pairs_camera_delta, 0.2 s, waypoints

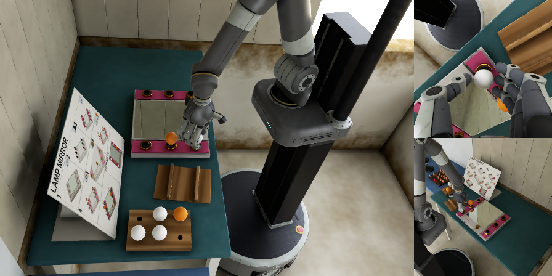R -36 -10 1356, -11 67 73, -59 55 -59, 49, tips 0 -37 176, 30 34 178, 0 35 178, -30 34 178. Base. Camera 1923, 11 -67 -73

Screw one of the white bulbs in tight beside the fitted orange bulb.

position x=-1 y=-1 z=+1 rotation rx=+2.6 ry=-18.9 rz=-20.5 grip=-1 thumb thumb_x=+0 thumb_y=+0 thumb_z=+0 index index_x=+0 index_y=+0 index_z=+0 middle middle_x=+0 middle_y=+0 middle_z=+0 ring ring_x=+0 ring_y=+0 ring_z=+0 | base forward=+0 left=+0 turn_left=+0.0
